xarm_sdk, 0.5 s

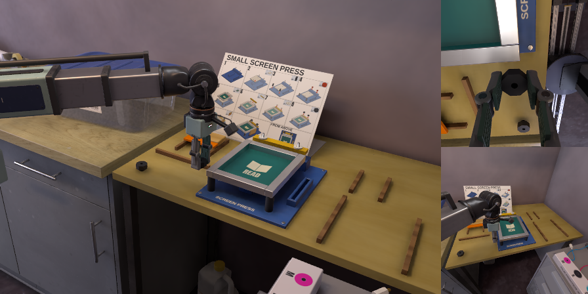R 456 -513 90, 0 0 -100, -100 4 0, 31. Base. Camera -400 -1052 644, 78 44 -45, 51 -86 4
arm.set_servo_cartesian([456.5, -513.0, 89.6, 179.7, 0.0, -92.5])
arm.set_gripper_position(275)
base.move(0.0, 0.0, 0.0)

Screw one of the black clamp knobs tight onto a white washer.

arm.set_servo_cartesian([567.1, -588.9, 113.3, 180.0, 0.1, -77.4])
arm.set_gripper_position(0)
base.move(0.0, -0.1, 0.0)
